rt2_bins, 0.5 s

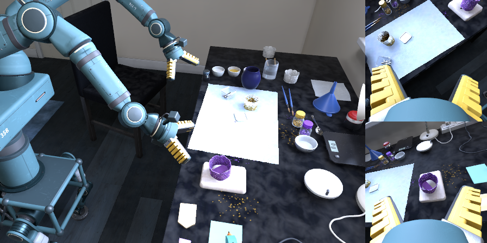R 787 -85 151, 86 11 -50, 5 -99 -14, 87. L 706 286 183, 57 -28 -77, -65 -73 -22, 87. Camera 867 -734 758, -13 77 -62, 98 17 2

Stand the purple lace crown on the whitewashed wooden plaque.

1 128 128 128 128 128 128 0 128 128 128 128 128 128 0
